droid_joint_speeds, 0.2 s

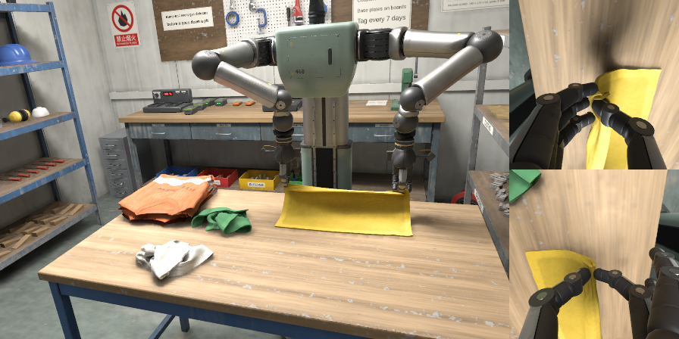R joints 90 18 -122 123 -62 -17 11, 337 -76 909, 0 0 -100, -100 1 0, 2, tips 0 -13 144, 23 78 145, 0 7 143, -23 78 145. L joints 89 69 -122 126 -62 -19 -38, 343 329 907, 0 -1 -100, 100 -1 0, 2, tips 0 6 142, 23 -4 144, 0 -13 147, -23 -4 144. Torso joints 853. Base. Camera 1663 291 1449, -89 -33 -33, -32 94 -8

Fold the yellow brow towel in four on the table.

[0.00, -0.01, 0.00, 0.00, -0.01, 0.00, 0.01, 1.00, 0.000, 0.000, 0.000, 0.000, 0.000, 0.000, 0.000, 0.000, 0.000, 0.000, 0.000, 0.000, 0.00, 0.01, -0.01, 0.01, 0.01, -0.01, 0.00, 1.00, 0.000, 0.000, 0.000, 0.000, 0.000, 0.000, 0.000, 0.000, 0.000, 0.000, 0.000, 0.000, -0.002, 0.000, 0.000, 0.00]
